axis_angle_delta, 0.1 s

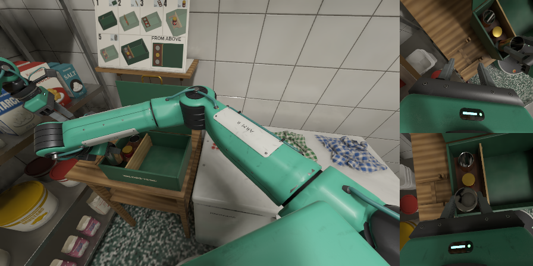R 602 170 154, 48 -26 -84, -48 -88 0, 49. L 738 293 241, 8 -33 -94, -97 -24 0, 56. Base. Head -20 43. Camera 134 -25 597, 68 -25 -68, -35 -94 0

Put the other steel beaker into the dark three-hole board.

right position: 0.1 -0.1 -2.0; rotation: 0.63 -0.13 0.77 0.1; gripper: 4.5
left position: 0.0 0.0 0.0; rotation: 1.00 0.05 -0.04 0.1
base: 0.0 0.0 0.0
